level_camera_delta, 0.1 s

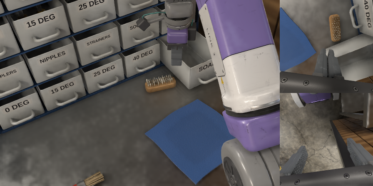R 494 519 332, 0 100 0, -49 0 87, 94. L 60 595 718, -1 100 5, 9 -5 99, 6. Camera 729, -5 71 71, 100 7 0

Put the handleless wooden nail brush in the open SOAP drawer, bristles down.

R500500500 L484512503504493488533
